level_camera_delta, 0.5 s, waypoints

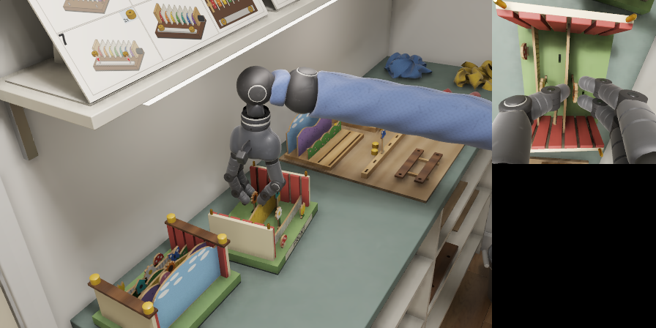R -31 669 962, -7 100 3, -90 -8 44, 11, tips 0 -17 176, 15 16 178, -15 16 178. Base. Camera 1595, -4 52 85, 100 7 0

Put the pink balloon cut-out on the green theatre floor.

R502472502501500501501t500500499i500500500m500500500 B500500500
